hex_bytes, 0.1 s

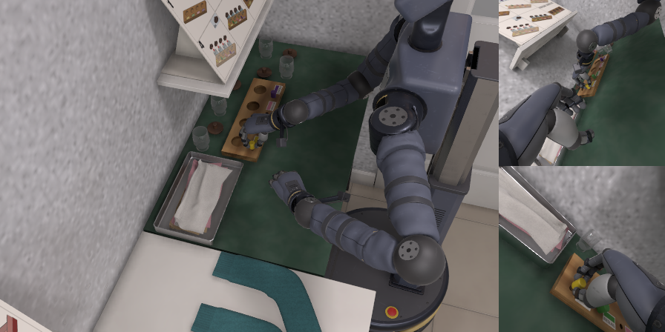R -53 1318 1115, -16 98 11, -96 -18 22, 11, tips 15 34 124, 24 59 125, 6 61 125, -10 43 56, -22 42 51. L 54 1216 848, -11 94 33, 29 35 -89, 40, tips 15 -19 124, 21 -74 125, 4 -74 126, -13 -75 122, -28 -77 110. Base. Camera 1372, -4 79 61, 100 5 0

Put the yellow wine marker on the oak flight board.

803802812800800800FFF800800800800800800800800800800800800800800800800800800800800800957800800800800800800800800800800800800800800800800800800
